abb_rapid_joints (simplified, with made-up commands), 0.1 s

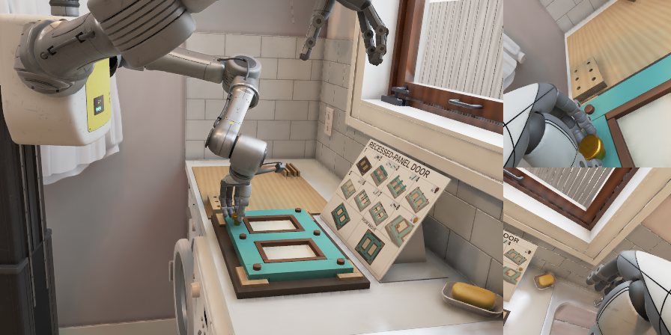R joints 79 74 -38 94 -104 96 -141, 626 -317 528, 0 0 -100, 99 -11 0, 104, tips 9 -10 133, 25 112 135, 7 113 135, -11 113 131. L joints 81 19 -98 104 94 -100 -150, 472 34 76, 0 0 -100, 31 -95 0, 28, tips 15 -30 134, 26 -74 135, 6 -74 136, -12 -69 132. Torso joints 914. Base. Camera 423 -1147 560, 7 96 -28, 100 -6 5
T_ROB_R: MoveAbsJ [79.3,74.4,-37.7,93.7,-104.2,95.7,-140.5], v10, fine, tool0;
T_ROB_R: g_MoveTo 103.7;
T_ROB_R: Set_thumb [8.8,-9.9,133.1];
T_ROB_R: Set_index [24.9,112.2,134.9];
T_ROB_R: Set_middle [6.5,112.7,135.3];
T_ROB_R: Set_ring [-11.4,113.1,131.3];
T_ROB_L: MoveAbsJ [81.2,19.2,-97.8,104.5,94.1,-99.7,-149.5], v10, fine, tool0;
T_ROB_L: g_MoveTo 28.2;
T_ROB_L: Set_thumb [15.2,-29.9,133.6];
T_ROB_L: Set_index [25.5,-74.5,135.1];
T_ROB_L: Set_middle [6.2,-74.1,135.7];
T_ROB_L: Set_ring [-11.6,-68.8,131.7];
Set_torso [914.4];
Set_base [0.0,0.0,0.0];

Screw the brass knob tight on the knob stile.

T_ROB_R: MoveAbsJ [79.3,74.3,-37.8,93.6,-104.3,95.7,-140.5], v10, fine, tool0;
T_ROB_L: MoveAbsJ [79.3,20.4,-94.0,99.8,100.7,-98.5,-139.6], v200, fine, tool0;
T_ROB_L: g_MoveTo 30.0;
T_ROB_L: Set_thumb [15.2,-27.8,133.6];
T_ROB_L: Set_index [25.5,-75.7,135.0];
T_ROB_L: Set_middle [6.2,-75.4,135.5];
T_ROB_L: Set_ring [-11.6,-71.3,131.7];
